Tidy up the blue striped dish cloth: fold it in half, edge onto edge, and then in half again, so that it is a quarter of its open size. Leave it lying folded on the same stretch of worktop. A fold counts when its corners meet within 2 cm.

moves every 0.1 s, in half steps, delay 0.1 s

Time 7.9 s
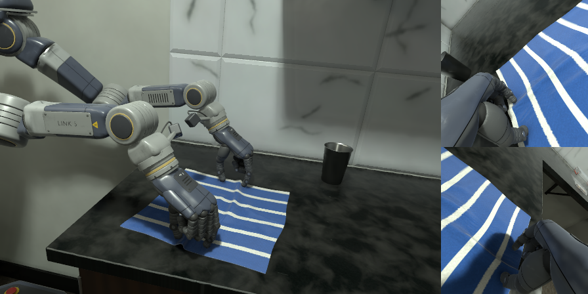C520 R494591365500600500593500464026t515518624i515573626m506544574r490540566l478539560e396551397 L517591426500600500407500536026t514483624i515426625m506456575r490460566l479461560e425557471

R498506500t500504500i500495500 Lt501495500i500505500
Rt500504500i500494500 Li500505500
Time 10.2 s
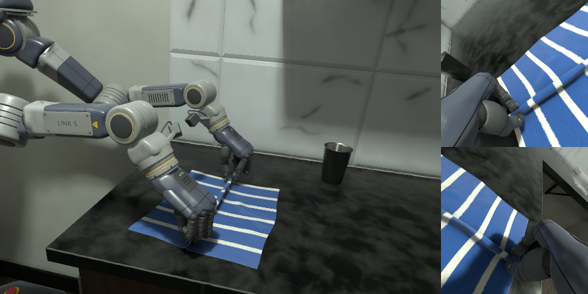C520 R494591365500600500593500464000t515537625i517550625m506544572r490540564l479540558e396551397 L517590426500600500407500536000t515465625i517450625m506456571r490460563l479461557e425557471

Ri501490496m500500497r500500497l500500498 Lm500500497r500500497l500500498
R498504500t501513496m500500497r500500497l500500498 Lm500500497r500500497l500500498
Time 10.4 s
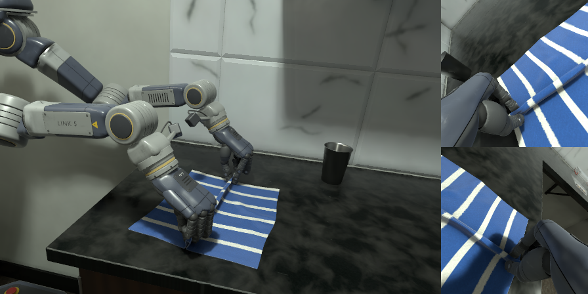C520 R494591365500600500593500464000t515537625i518550625m506544570r490540562l479540556e396551397 L517590426500600500407500536000t515464625i517450625m506456569r490460561l479460555e425557471

Rm500500497r500500497l500500498 Lm500500497l500499498
R498502500m500500497l500501498 L498506500m500500497r500499497l500499498
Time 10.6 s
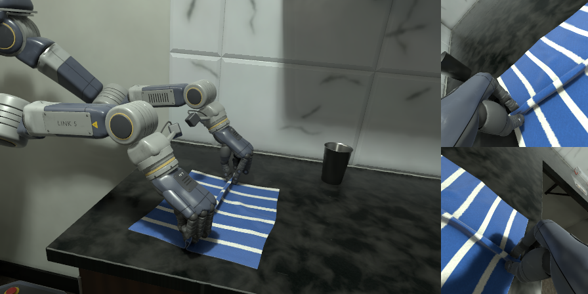C520 R494591365500600500593500464000t515537625i517550625m506544568r490540560l479540555e396551397 L517590426500600500407500536000t515464625i517450625m506456567r491460559l479460554e425557471

R498488498m500500497r500501497l500501498 L498492500m500500497l500499498
R498468498m500500497l500501498 L498472500m500499498
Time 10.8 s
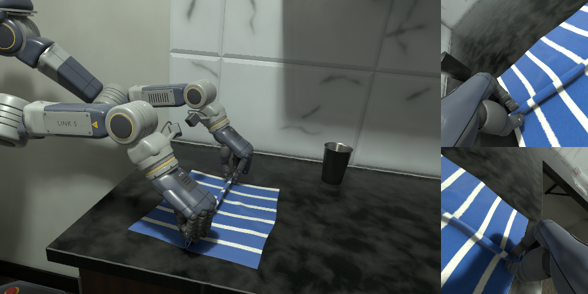C520 R494590365500600500593500464000t515537625i517550625m506544566r490540559l478541554e396551398 L517590426500600500407500536000t515464625i517450625m506456565r491459558l479459553e425557471

R498444500m500501498l500501498 L498444500500500500500m500499498r499499499l500499499
R498426500m500501498r500501499 L498426500
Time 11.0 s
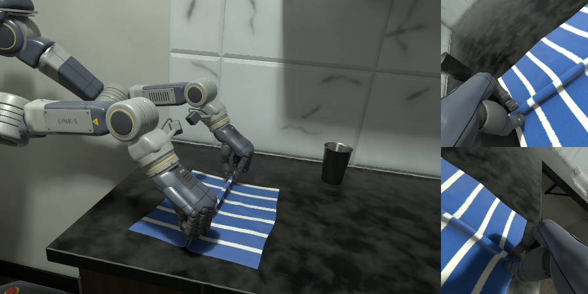C520 R495586365500600500593500464000t515537625i517550625m506544564r490541557l478541552e397549398 L517587426500600500407500536000t515464625i517450625m506456564r491459557l478459552e427555471

R498416498 L498416498r499499499
R498412496r500502499 L500412496r500499499
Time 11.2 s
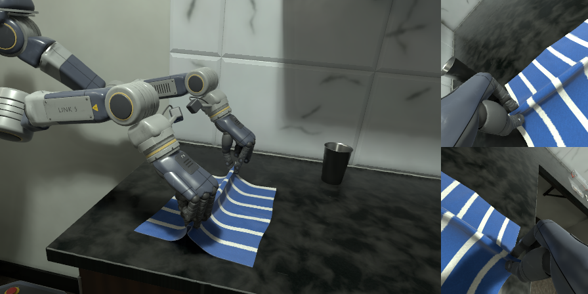C520 R495578365500600500593500464000t515537625i517550625m506545563r490541557l478542551e399545399 L517578426500600500407500536000t515464625i517450625m506455563r490458557l478458551e429552471

R500416496e522452502 L502416496
R502426496e522452500 L502424498
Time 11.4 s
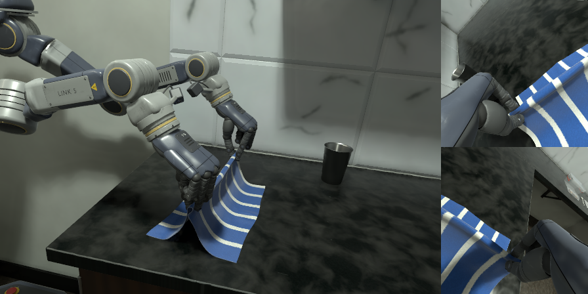C520 R495568365501600500593499464000t515537625i517550625m506545563r490542556l478542551e401540399 L517569425500600500407500536000t515464625i517450625m506455563r490458556l478458551e431547471

R502442498r499501500 L502440498r500499500
R502458498 L502456496
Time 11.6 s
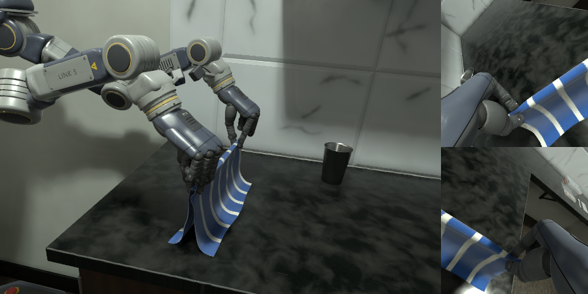C520 R495562364500600500593500464000t515537625i517550625m506545563r490543556l478542551e402538400 L518563425500600500407500536000t515464625i517450625m506455563r490458556l478458551e432545470

R500476498 L500476496
hold
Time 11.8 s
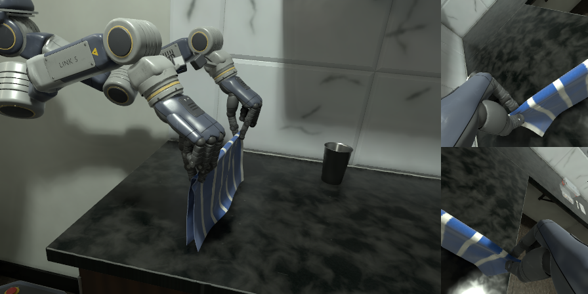C520 R496557364500600500593500464000t515537625i517550625m506545563r490543556l478542551e404534399 L518557425500600500407500536000t515464625i517450625m506455563r490457556l478458551e434541469

hold
R498500498
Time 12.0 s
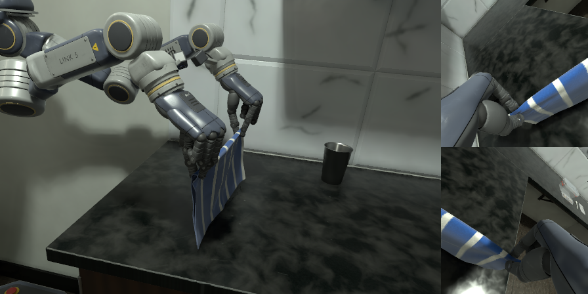C520 R496557364500600500593500464000t515537625i517550625m506545563r490543556l478542551e404534399 L518557425500600500407500536000t515464625i517450625m506455563r490457556l478458551e434541469

hold
hold
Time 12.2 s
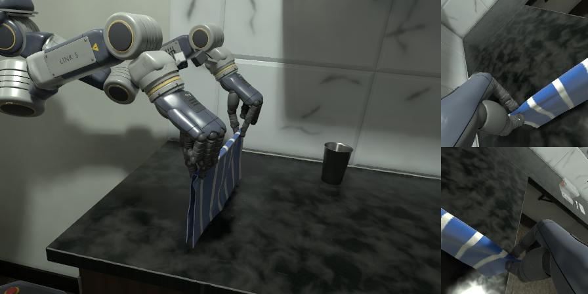C520 R496557364500600500593500464000t515537625i517550625m506545563r490543556l478542551e404534399 L518557425500600500407500536000t515464625i517450625m506455563r490457556l478458551e434541469

hold
R496500500
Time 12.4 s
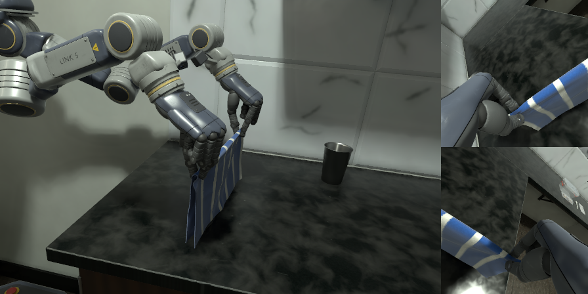C520 R496557364500600500593500464000t515537625i517550625m506545563r490543556l478542551e404534399 L518557425500600500407500536000t515464625i517450625m506455563r490457556l478458551e434541469

hold
hold
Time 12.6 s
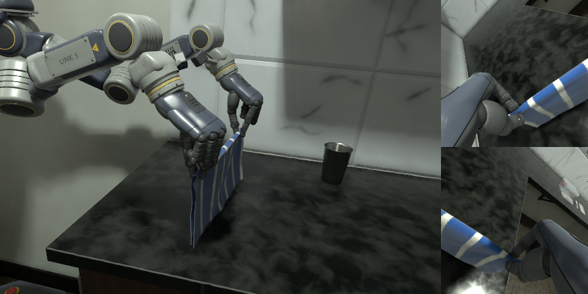C520 R496557364500600500593500464000t515537625i517550625m506545563r490543556l478542551e404535399 L518557425500600500407500536000t515464625i517450625m506455563r490457556l478458551e434541469

hold
hold
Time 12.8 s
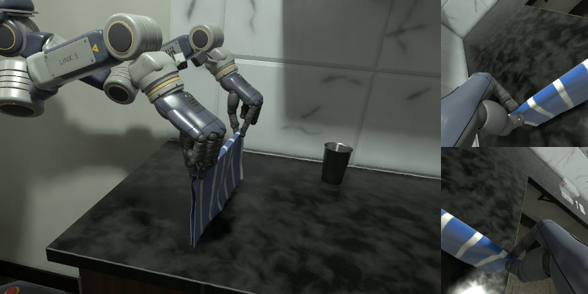C520 R496557364500600500593500464000t515537625i517550625m506545563r490543556l478542551e404535399 L518557425500600500407500536000t515464625i517450625m506455563r490457556l478458551e434541469

hold
hold
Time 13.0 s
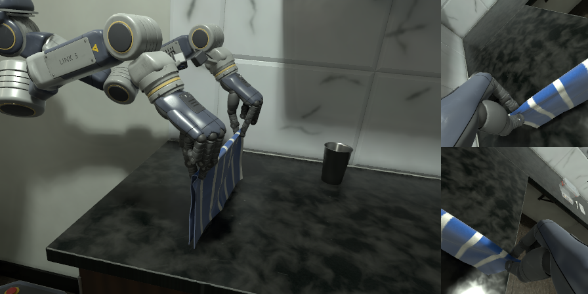C520 R496557364500600500593500464000t515537625i517550625m506545563r490543556l478542551e404535399 L518557425500600500407500536000t515464625i517450625m506455563r490457556l478458551e434541469

hold
R483504504502500500500 L481502504
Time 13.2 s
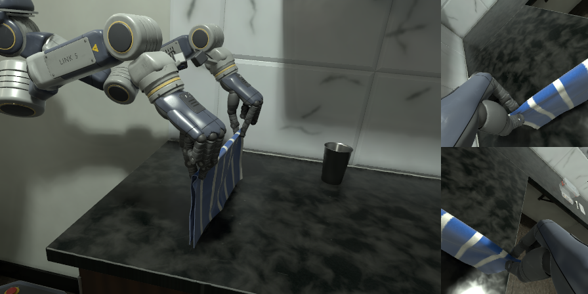C520 R496557364500600500593500464000t515537625i517550625m506545563r490543556l478542551e404535399 L518557425500600500407500536000t515464625i517450625m506455563r490457556l478458551e434541469

R467512511 L465508512
R448520519 L448518521
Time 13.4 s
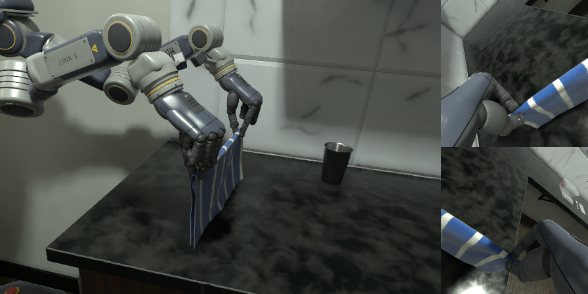C520 R494558365500600500593500464000t515537625i517550625m506545563r490543556l478542551e401537401 L516558426500600500407500536000t515464625i517450625m506455563r490457556l478458551e433545472

R435526523 L435526523e468552537
R431534525 L431534525
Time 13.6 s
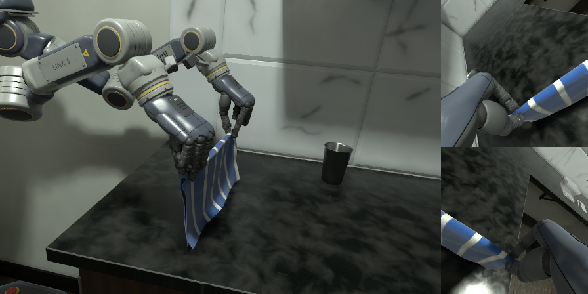C520 R490559367500600501593500464000t515537625i517550625m506545563r490543556l478542551e399539403 L512559428500600500407500536000t515464625i517450625m506455563r490457556l478458551e431548473

R433540525e447544531 L433540523
R437548522e445544526 L437548522
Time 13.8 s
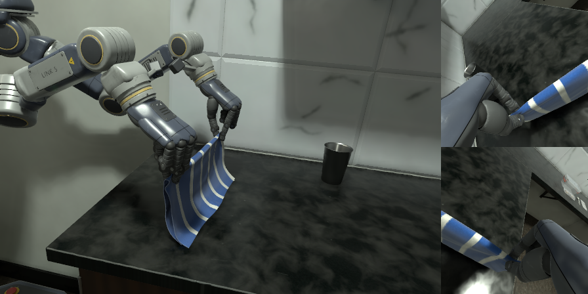C520 R480564370501600500593500464000t515537625i517550625m506545563r490543556l478542551e390547409 L503564431500600500407500536000t515464625i517450625m506455563r490457556l478458551e424557479

R442554520 L441552522
R444558520 L444556520
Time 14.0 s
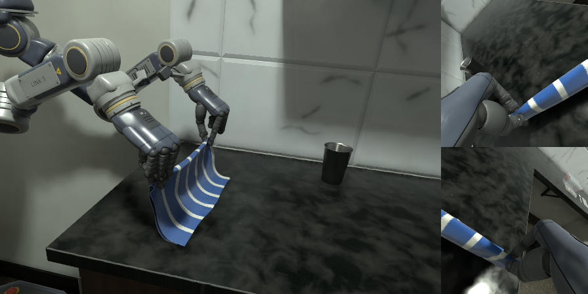C520 R475568372501600500593500464000t515537625i517550625m506545563r490543556l478542551e387550410 L498568433500600500407500536000t515464625i517450625m506455563r490457556l478458551e421561480

R446558518 L446558518
R448558519 L448558517
